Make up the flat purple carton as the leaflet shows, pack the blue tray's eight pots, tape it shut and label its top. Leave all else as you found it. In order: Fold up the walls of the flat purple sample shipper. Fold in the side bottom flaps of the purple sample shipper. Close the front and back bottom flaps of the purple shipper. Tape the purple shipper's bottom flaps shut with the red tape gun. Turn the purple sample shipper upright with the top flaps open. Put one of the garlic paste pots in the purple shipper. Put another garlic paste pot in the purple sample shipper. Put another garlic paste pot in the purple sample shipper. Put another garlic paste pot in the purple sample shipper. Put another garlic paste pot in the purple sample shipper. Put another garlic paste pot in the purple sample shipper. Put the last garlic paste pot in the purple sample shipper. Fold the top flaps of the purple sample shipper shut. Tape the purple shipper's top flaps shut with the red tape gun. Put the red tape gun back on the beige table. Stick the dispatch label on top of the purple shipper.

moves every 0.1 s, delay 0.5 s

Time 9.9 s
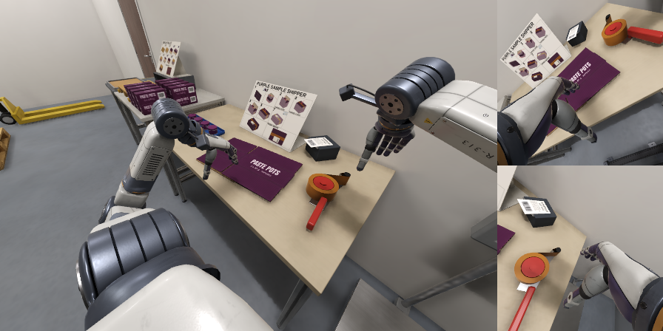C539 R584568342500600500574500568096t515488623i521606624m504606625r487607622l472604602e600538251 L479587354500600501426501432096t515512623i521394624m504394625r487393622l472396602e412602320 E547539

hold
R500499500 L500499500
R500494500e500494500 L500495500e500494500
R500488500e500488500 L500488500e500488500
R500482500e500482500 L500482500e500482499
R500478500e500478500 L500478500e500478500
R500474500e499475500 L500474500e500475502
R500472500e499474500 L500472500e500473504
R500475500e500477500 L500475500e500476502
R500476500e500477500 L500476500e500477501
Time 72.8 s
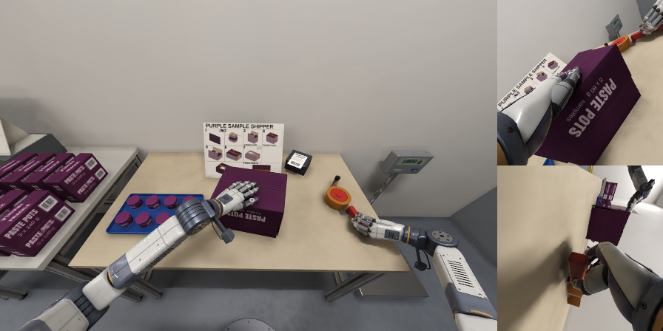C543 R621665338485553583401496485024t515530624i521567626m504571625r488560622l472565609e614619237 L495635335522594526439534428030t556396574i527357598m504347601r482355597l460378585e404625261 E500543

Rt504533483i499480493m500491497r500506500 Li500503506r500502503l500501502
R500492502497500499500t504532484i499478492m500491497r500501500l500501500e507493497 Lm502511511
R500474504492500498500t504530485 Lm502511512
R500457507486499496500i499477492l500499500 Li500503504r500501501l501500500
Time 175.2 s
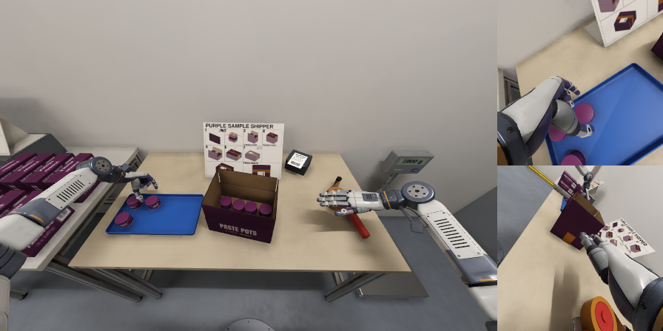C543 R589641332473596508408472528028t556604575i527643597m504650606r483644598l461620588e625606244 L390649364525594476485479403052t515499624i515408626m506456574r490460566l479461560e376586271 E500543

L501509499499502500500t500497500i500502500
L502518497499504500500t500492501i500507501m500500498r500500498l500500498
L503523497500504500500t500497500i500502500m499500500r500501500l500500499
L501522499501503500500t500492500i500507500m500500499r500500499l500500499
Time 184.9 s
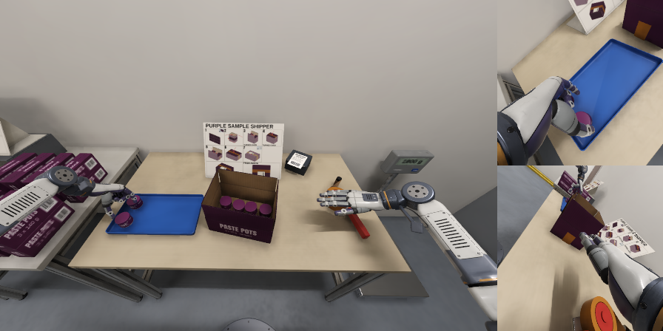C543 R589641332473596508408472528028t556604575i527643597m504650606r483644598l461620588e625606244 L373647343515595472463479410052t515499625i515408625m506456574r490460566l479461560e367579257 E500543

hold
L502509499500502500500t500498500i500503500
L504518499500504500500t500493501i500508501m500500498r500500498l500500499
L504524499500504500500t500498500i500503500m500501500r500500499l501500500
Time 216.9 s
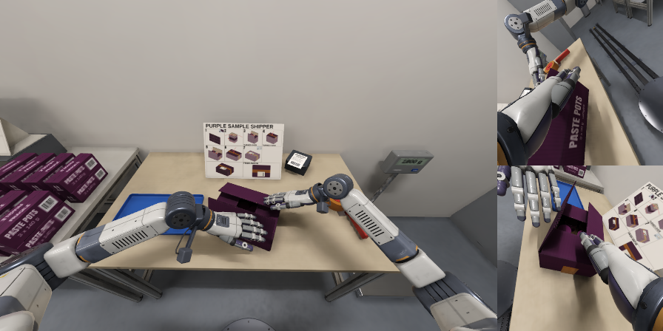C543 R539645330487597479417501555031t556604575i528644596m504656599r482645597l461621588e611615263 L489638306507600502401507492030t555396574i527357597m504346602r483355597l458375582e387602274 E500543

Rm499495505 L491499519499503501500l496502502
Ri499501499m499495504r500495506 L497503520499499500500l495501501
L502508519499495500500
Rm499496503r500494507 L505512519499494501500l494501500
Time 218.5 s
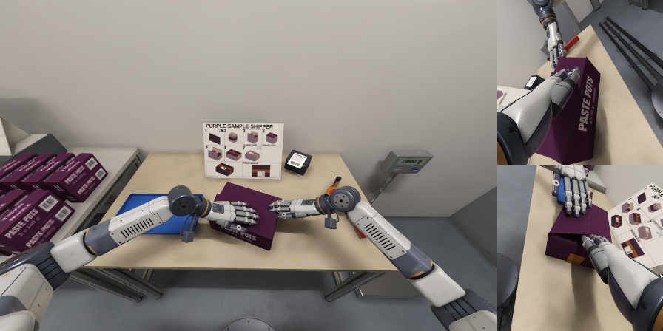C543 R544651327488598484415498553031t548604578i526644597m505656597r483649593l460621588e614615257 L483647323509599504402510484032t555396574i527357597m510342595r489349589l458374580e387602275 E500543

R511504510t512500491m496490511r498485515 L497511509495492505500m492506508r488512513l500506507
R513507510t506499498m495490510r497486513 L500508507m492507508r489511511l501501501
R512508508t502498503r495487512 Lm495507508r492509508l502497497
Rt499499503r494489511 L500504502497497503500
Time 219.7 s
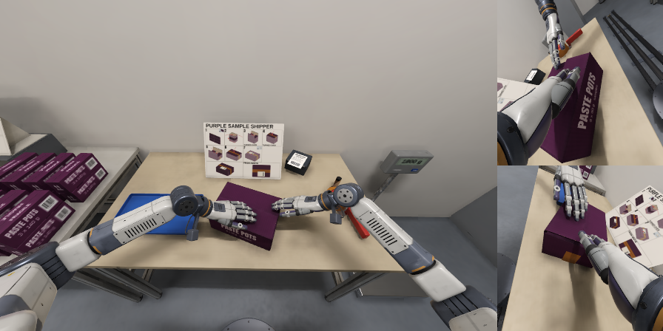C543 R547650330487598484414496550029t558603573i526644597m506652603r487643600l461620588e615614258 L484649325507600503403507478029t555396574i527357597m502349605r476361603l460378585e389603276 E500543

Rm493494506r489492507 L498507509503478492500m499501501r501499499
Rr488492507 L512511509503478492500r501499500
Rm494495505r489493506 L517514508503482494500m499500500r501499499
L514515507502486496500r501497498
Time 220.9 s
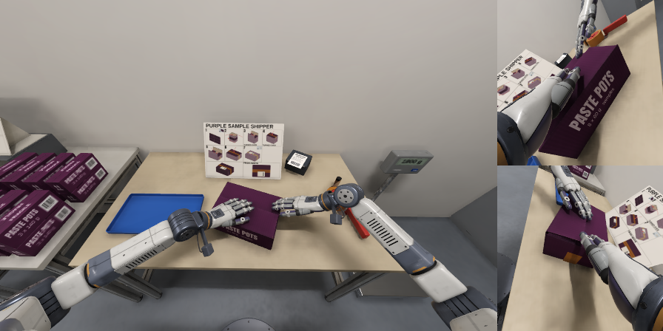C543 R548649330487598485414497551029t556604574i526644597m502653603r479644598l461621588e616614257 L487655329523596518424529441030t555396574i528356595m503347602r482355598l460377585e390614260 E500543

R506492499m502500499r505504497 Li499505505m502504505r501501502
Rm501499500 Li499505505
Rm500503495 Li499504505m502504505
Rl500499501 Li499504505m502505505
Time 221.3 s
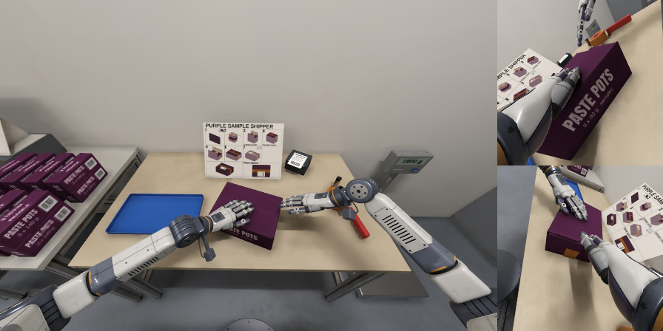C543 R555641327490598482415501552027t556604574i526644597m500649607r473638603l461621588e621608256 L487657329525595520427532440032t555396574i527354594m503345600r482355596l460377585e391616257 E500543

Rm500505494l500500499 Li498505506
Rt509494504i499496505l500500499 Lm502505505
R500501501t522470519i498485515m500492506r501495505l500500499 Lm502505506
Rt515440537i496476521m500475515r503487512l502499501 L499507499i498505506r500502502
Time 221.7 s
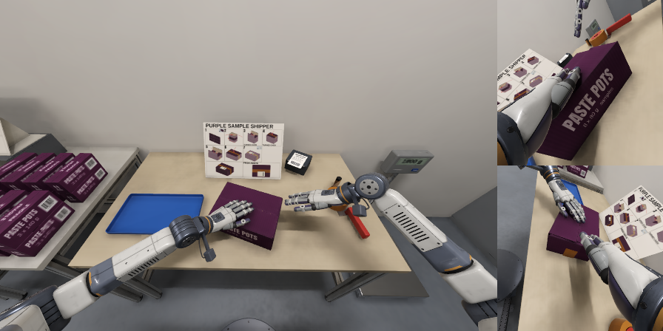C543 R558637326490598481415501553027t556604574i526644597m504648608r482645597l461621588e623605255 L487657329525595521427533440031t555396574i527355595m504345600r482355597l460377585e391616257 E500543

Rt483417544i496470520m500467515r504474519l506493506
Rt446415531m500470509r504474516l509489509 Li498505505
Rt446442512i498487506r502483509l507493506 Li498504504
Rt468470500m500491501r501487505l504495503 Lm502506506
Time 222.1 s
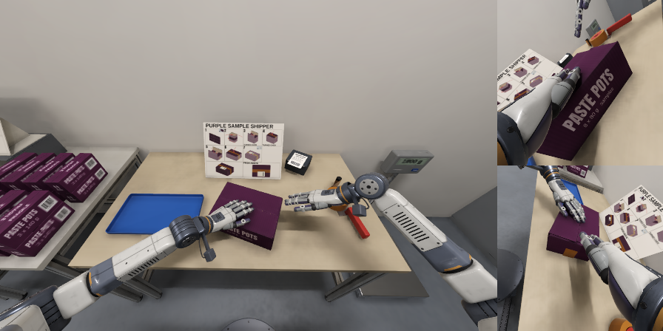C543 R558637326490598481415501553028t558603575i526643598m504650607r482645598l461619590e623605255 L488657329525594521427533440031t555396574i527356596m504346601r483355597l460377585e391617257 E500543

Rt491488497 Li498505505
Rt494496499 Lm502506507
hold
R501500501501500500500t496508501i500493502m500495500r500494500l500495502 Lr500501502
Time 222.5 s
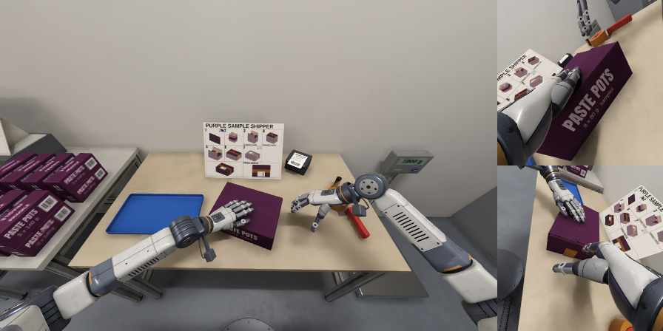C543 R558637326490598481415501553080t552518624i522612622m504615624r486620617l468609599e623606255 L488657329525594521427533440030t555396574i527356597m504346601r482355597l460377585e391617257 E500543

R511497502507497499500t499513502i500483502m500488500r500487500l500489505 Lm503505506
R524493503515493497500t500514501m500488500r500488500l500488504 Lm503506506
R537489503524489495500i500489500m500488500r500488500l500487502 Lr500501501
R546488504530486494500i500490500m500488500r500488500l500489500 Lr499500500
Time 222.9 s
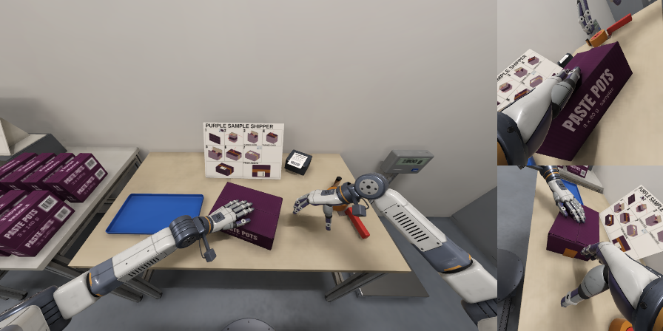C543 R558637326490598481415501553096t519488623i521607624m504607625r487608621l472601604e623606255 L488657329525594521427533440030t555396574i527357597m504346601r482355597l460377585e391617257 E500543

R550492504533485494500i500490500m500488500r500488500 Lr499501501
R551497505534485494500t499502498i500490500m500488500r500488500l500499499 Lr500501500
R552506506533485494500t499509500i500496500m500495500r500495500l499500500 Lr500501501
R553516507530486493500t500511500i500497500m500495500r500496500l500499500
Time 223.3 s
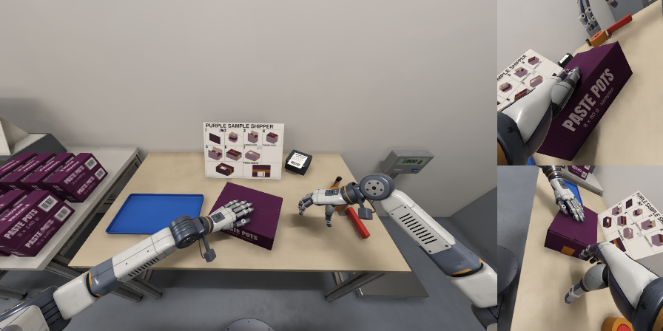C543 R562635327492599491413498549080t515499625i521591626m504596625r487596622l473590609e626603252 L488657329525594521427533440030t555396574i527357597m504346602r483355598l460377585e391617256 E500543

R551526507527488494500t500502500i500497500m500499500l500499500 Li499505505r500502501
R549533507525489494500t501511499i500491499m500494499 Lm502506507r500502501
R545535506523490495500t500502500i500498500m500499500l500501500
R541533506522491495500t501515498i500495499m500496499 Li499504505r500503503
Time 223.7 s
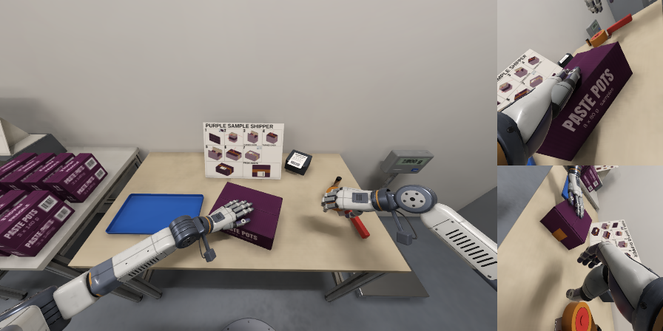C543 R582631330497594534405488527061t515504625i521579626m504581625r487581622l473579609e633594234 L488657329525594521427533440030t555396574i526357597m504346601r482355597l460377585e391617257 E500543

R532527506518492496500t499500500i500504500m500502500 Lm502506506r500502502
R524521505513494496500t500499500 Lr500502502
R514512503507497497500 Li499504504
Li499503504m502506507
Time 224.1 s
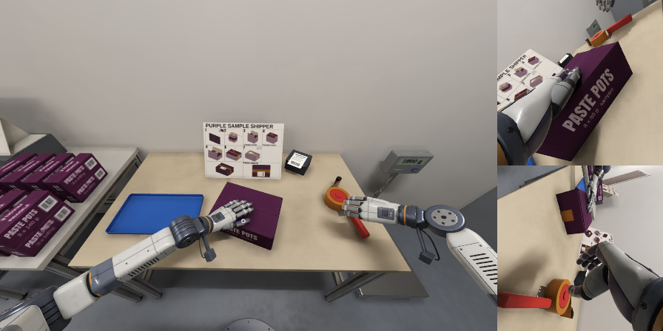C543 R602639334495574567401489505047t515513625i521574626m504576625r487577622l472578609e626604223 L488657329525594521427533440030t555396574i527357597m504346601r482356597l460377585e391617257 E500543

Rt500499500
R500500501500500500500 Li499503503
Li499507507m502506506r500501502
Li499503503m502505505
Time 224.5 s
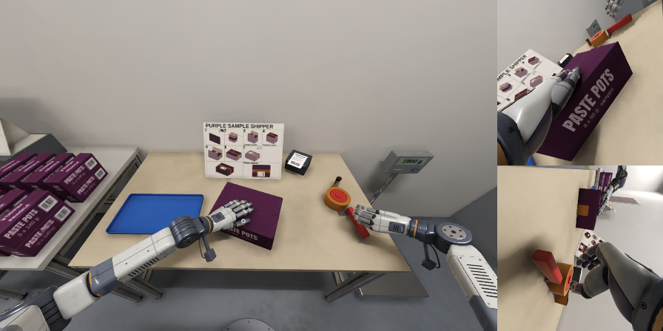C543 R616650336490555583401494492040t515520624i521574625m504576625r487577622l472579609e618614226 L488657329525594521427533440030t555396574i527357598m504346602r482356597l460377585e391617257 E500543

R500505501t500502500i500499500r500497500l500497500 Li499502501m502505505r501501503
R500514500t500510499i500495499m500498500 Lm502505505r501500501
R501521500t500502500i500499500m499500500r500497500 Li499501500r501500500
R501525500t501510498i500494499m500497499 Lr501504504
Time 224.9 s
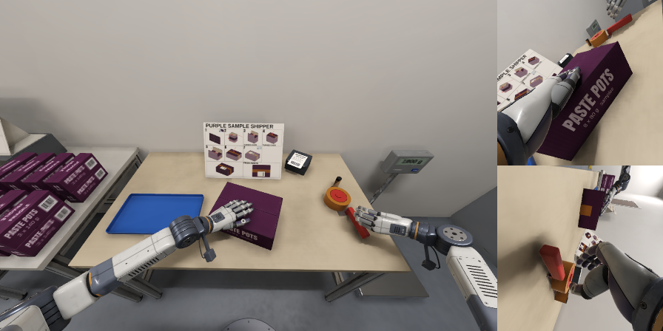C543 R618651337490553584401496491043t515518624i521575625m504576625r487577622l472579609e618615227 L488657329525594521427533440030t555396574i527357598m504346602r482356597l460377585e391617257 E500543

R501524500t500501500i501500500m500500501 Li500501500r500500499
R501521500t500507499i500497500m500498500 Li500501499
R501515500t499500502i500497501m500496501r500495500l500495500 Lr500498498
R500508500t499500501m500495500 Li499501498r499499498
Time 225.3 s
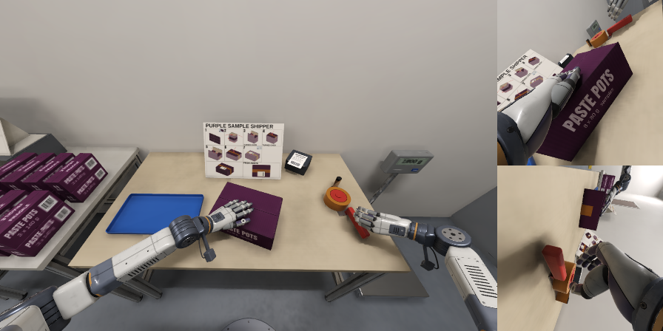C543 R618653337490553584401495491039t515521624i521574625m504576625r487575622l472577609e617615227 L488657329526594521427533440029t555396574i526358599m504347602r483355598l460377585e391617257 E500543

R500502500t500501501i500496500m500495500r500495500l500495500 Li499503501r499499498
Rt500504500i500499500m500495500r500495500l500495500 Li499503502
Rt500504500m500495500r500495500l501495500 Lr499500498
Rt500504500m500495500r500495500l501495500 Lr499500498
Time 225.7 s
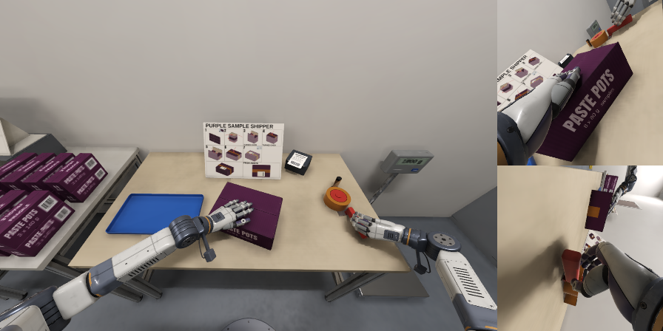C543 R618662336490553584401495491031t516527623i521571625m504575625r487574622l472576609e614618230 L488657329526594522427533440029t555396574i527357598m504347602r483356599l460377585e391617256 E500543

Rt500504500m500501500r500495500l500495500 Li500502503r499500498
Rt500505498i500497499m500498499r500497500 Lr499500497
Rt502518493i500489497m500494497 Li500502504
Rt503530486i500483494m500489496
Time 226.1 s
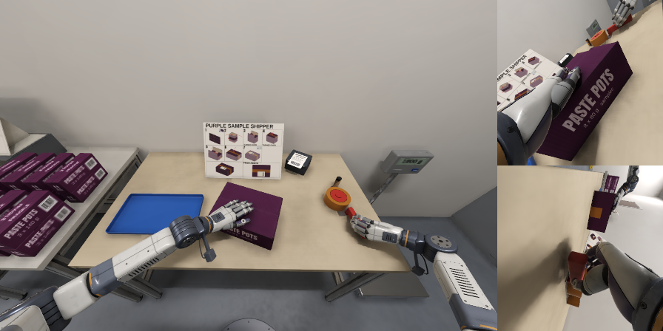C543 R618664336490553584401495491024t515529624i521567626m504568625r487567622l472570609e614619230 L488657329525594521427533440030t555396574i526357594m505346601r483355598l460377585e391617257 E500543

R500492501497500499500t504533484i499481494m500488496 Lr500499498
R500474503491499498500e519481499 Li500503504r500499500
R500457506485499497500t504531485i499481493m501487495e530468502 Li500504505m501507508
R499446508481499496500e535460510 Lr500500502
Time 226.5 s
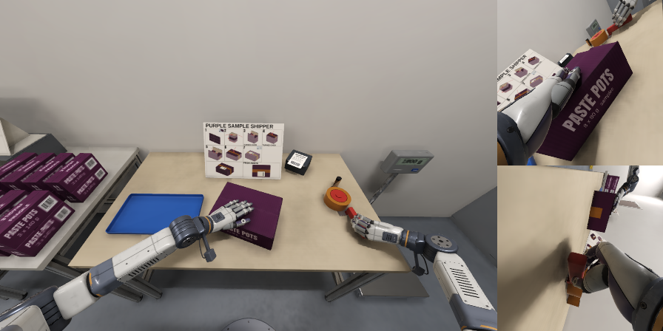C543 R618664336490553584401495491020t515532625i521567625m504567626r487561622l472563609e614619230 L488657329525594521427533440030t555396574i526356594m505346601r482355597l460377585e391617257 E500543

R499443509480499496500t507530486m501485494e534457518 Li500504505r501502503
R498443512481498497500e529458527 Li500504505r501501502
R498446513482498498500e522462532 Lm501508508
R498450514484499498500e514468535 Li500503504
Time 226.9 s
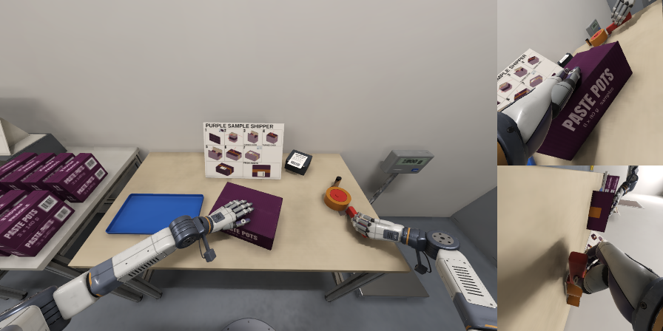C543 R618660336490557581401496490016t514535623i521566625m503568626r487561622l472563609e617616229 L488657329525594521427533440031t555396574i527356595m505346601r482354595l460377585e391617256 E500543

R499456514486500498500 Lm501508508r500501501
R499464514488500499500
R499472513489500500500
R499478513490500500500 Li500504504m501508508
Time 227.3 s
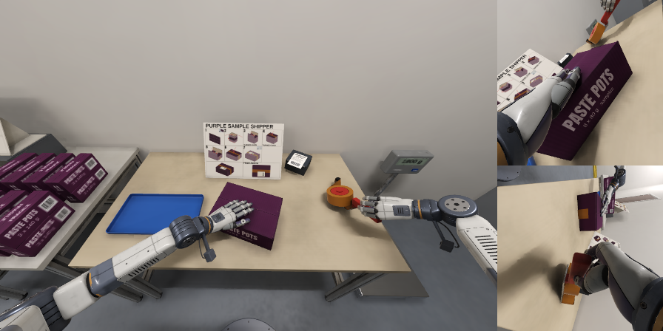C543 R618639339493577563401500489016t513536623i521565625m505568626r487561622l472563609e630599236 L487657329525594521427533440030t555396574i527357597m505346601r482355597l460377585e391617256 E500543

R499481513491500499500 Lr500501501
R498484512492500499500 Li500503503
R498487511493500499500 Li500502502m501508508
R498489511493500500500 Lm501508509
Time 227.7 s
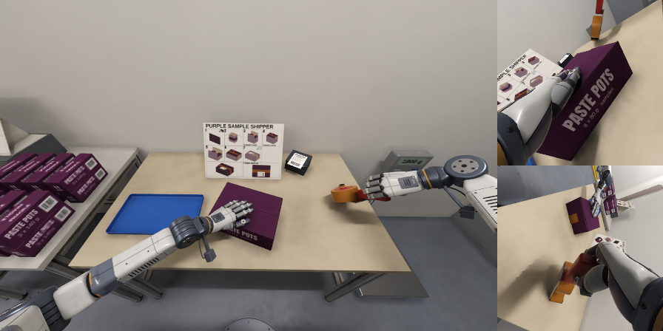C543 R617622344495589545401501488016t514535623i522565625m505568626r487561622l472563609e634589250 L488658329525594521427533440030t555396574i527357598m505346601r482355597l460377585e391617256 E500543

R497489508494501500500
R492489502496502501500 Li500502502
R486488495498503502500
R479485490498504503500 Lm500508508
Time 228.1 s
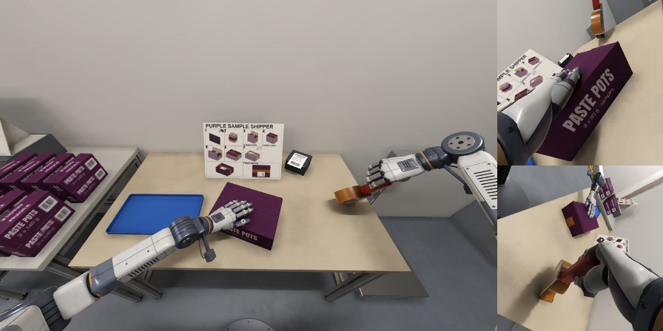C543 R617614348496595532401500488016t515535623i521566625m505567626r487561622l472563609e631586263 L488657329525594521427533440029t555396574i527357598m505347602r482355597l460377585e391617256 E500543

R473481488496505504500 Li500502502
R466477485495506505500
R459472482495507506500 Lr500501501
R452468478494509508500e507496488
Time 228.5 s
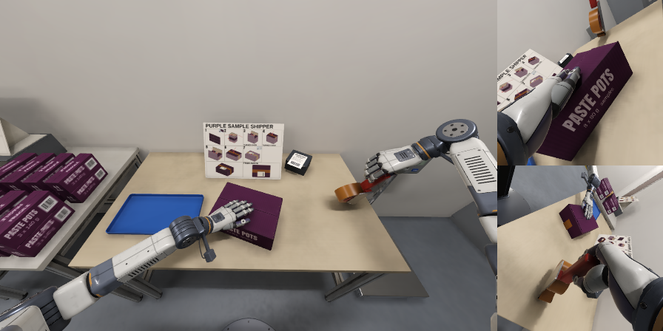C543 R615610350497597523401499489016t516535623i521566625m505567626r487561622l472563609e629585270 L488658329526594521427533440030t555396574i527357597m505346602r482355597l460377585e391617256 E500543

R448465475493510509500
R446464475492510509500t505530486i499480493m500486493 Lm501508509r501501502
R446464476492510509500
R446464477492510509500
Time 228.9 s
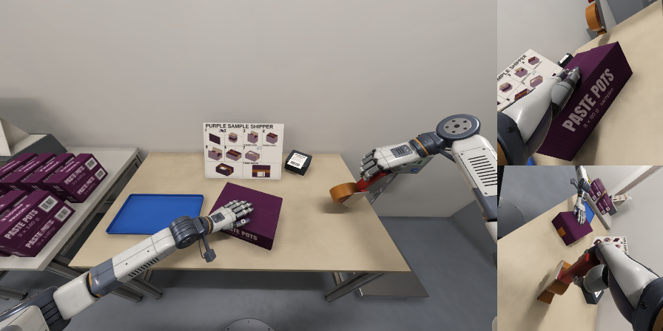C543 R604603345494598519400494496016t516535623i521566625m504567626r487561622l472563609e630585266 L487658329525594521427533440030t555396574i527357597m504346602r482355597l460377585e391617256 E500543

R445466479493510508500 Li500502503r500500501
R444469485494509507500t501529486 Lr500501501
R442473491494507506500 Lm501509509r500503503
R440476498495506506500 Lr500504505
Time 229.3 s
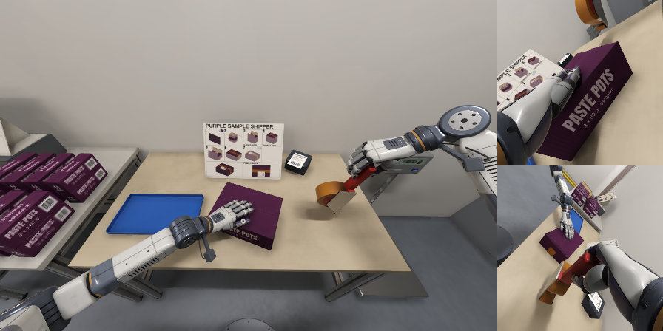C543 R584590335486598511402485510016t517535623i521566625m504567626r487561622l472563609e632584263 L487657329525594521427533440030t555396574i527357597m504346602r482355597l460377585e391617256 E500543

R439480504496505505500 Li500501502r500500499
R438483510498504503500 Lm501507506r500499498
R437487515499502501500 Li500501501
R435490521t500529486i499479492
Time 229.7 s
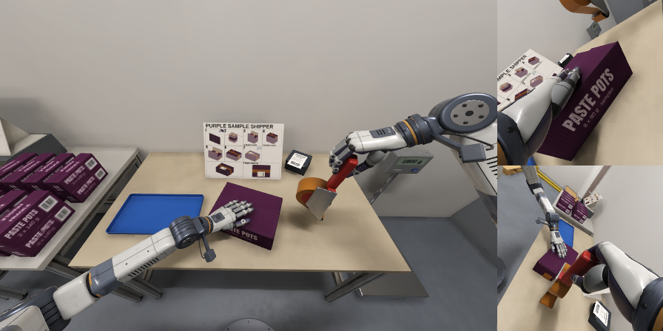C543 R561577326478597503406477525015t519535623i521566625m504566625r487561622l472563609e631583267 L487657329525594521427533440030t555396574i527356597m504346602r483355598l460377585e391617256 E500543

R434493525500501500500
R434494527500501500500 Lm501509509
R434496527500500500500t499529486 Lm501508508
R435497526500500500500 Li501503503
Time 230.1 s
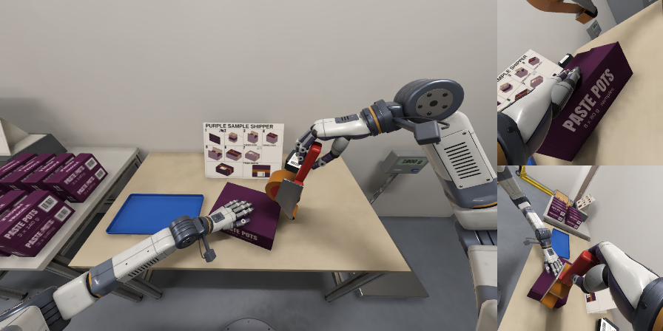C543 R536568327473596499409475533015t518535623i521566625m504566625r487561622l472563609e620583285 L488657329525594522427533440030t555396574i527356596m504347602r483355598l460377585e391617256 E500543

R435498526 Lm500508509
R435499527501501500500 Li500504504
R436501527501501500500 Lm500509510
R437505526500500500500
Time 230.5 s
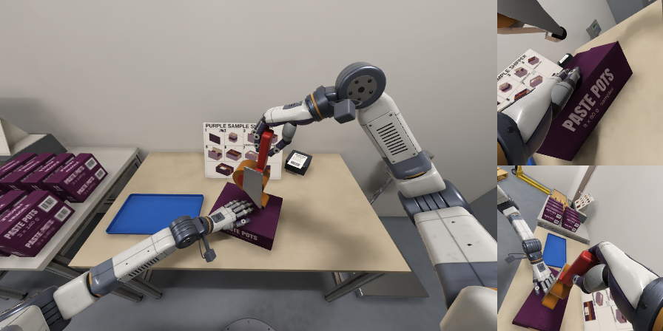C543 R510565335474596498409476534015t518535623i521566625m504566625r487561622l472563609e600579304 L488658329525594521427533440031t555396574i527355596m504346601r483355597l460377585e391617256 E500543

R442510524500500500500
R450518521501500499500t499528487 Li500504504r499501501
R459527518501501499500 Li500504505
R468535515e478499500
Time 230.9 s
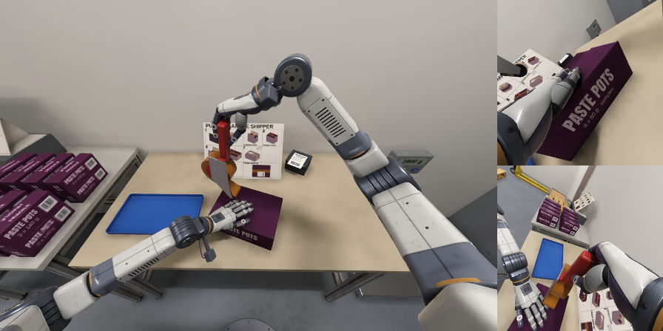C543 R483565345475597497409478534016t517536623i521566625m504566625r487561622l472563609e577573315 L488657329525594521427533440031t555396574i527356596m504346601r483355597l460377585e391617256 E500543

R477541511500500500500e494497500
R486543509500500500500e501496501 Lm501509509
R493542506500500499500e502502500
R500539503e505511499 Lr500500501
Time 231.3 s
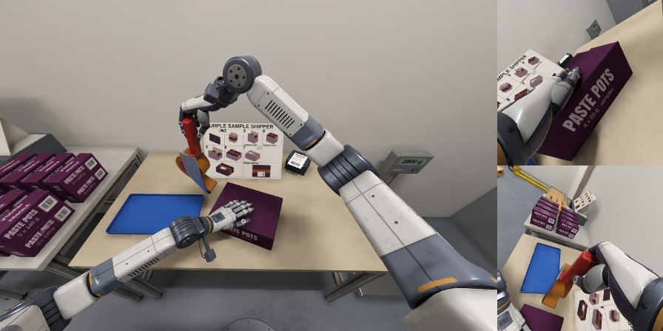C543 R459569354477597496408480534016t517536623i521566625m504566625r487561622l472563609e556569318 L488657329525594521427533440030t555396574i527356596m504346602r482355597l460377585e391617256 E500543

R503534501e506516498 Li500504504
R504525500
R503515501500501500500 Lr500499499
R501507501 Lm500508508r500500499
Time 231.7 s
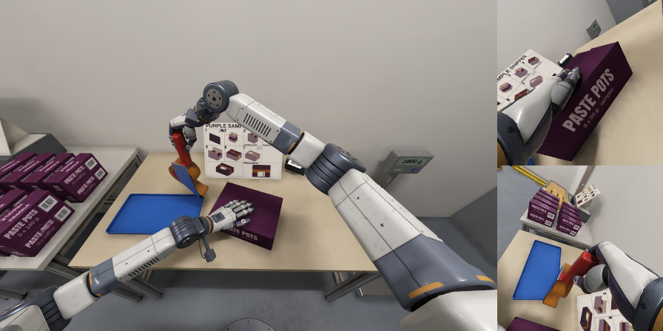C543 R448584358479598496408481534016t516536623i521566625m504567625r487561622l472563609e550568318 L488657329525594521427533440030t555396574i527356597m504347602r482355597l460377585e391617256 E500543

R500501501 Lr500498498
Lr501500500
hold
R502499500
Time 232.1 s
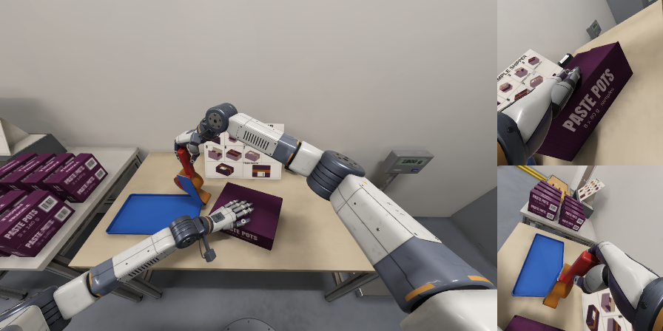C543 R448598359480598496408482534016t515536623i521566625m504567625r487561622l472563609e552573317 L488657329526594521427533440030t555396574i527357597m505347602r482355598l460377585e391617256 E500543

R507498498498499497500 L499510498
R513498495496499492500 L499514498r500501500
R516498493496500489500 L499514498r499499499
R517498493496500488500 Lr499500500
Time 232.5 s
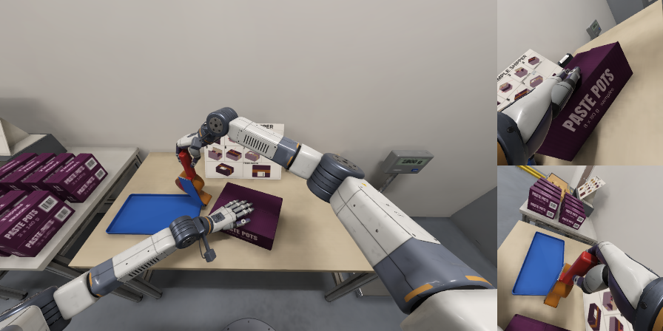C543 R448600359480598496408483535016t515536623i521566625m504567625r487561622l472563609e552574317 L488658329526594521427533440030t555396574i527357597m504347602r482354596l460377585e391617256 E500543

R512499496494500485500e489477503 Li500504505r500502502
R506499499492500480500e471465502 Lm501511511
R500500500491500476500e455457498
R498499501491500474500t503532485i499483494m501488496 Lm501511511r500502503
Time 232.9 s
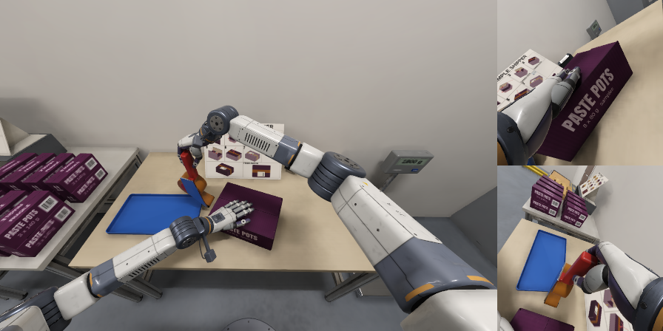C543 R451600358485599493407488535016t515535623i521566625m504567625r487561622l472563609e552572317 L488658329526594522427534440030t555396574i527357597m504346601r483354596l460377585e391617256 E500543

R500498501493500482500 Lm501511512
Lr500503503
R505500501t506529487i499479492m500482494 Lm501512512r500502502
Lm500512512
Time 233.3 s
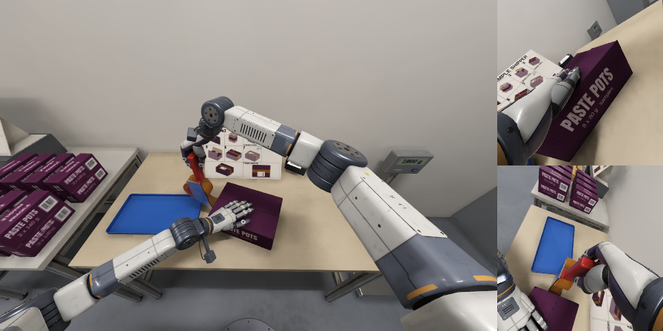C543 R457600355506599485407511535016t513533624i521563624m504565624r487561622l472563609e548563318 L488658329527594523428535441031t555396574i526356596m504345600r482354596l460377585e391617256 E500543

R504501500499500496500 Lm500512512r500503503
R504501501499500498500 L498511498m501513513r500503504
R506501502501500502500e511497503 Lr500503504e501500505
R508501503502500504500e517495505 Lr500504504
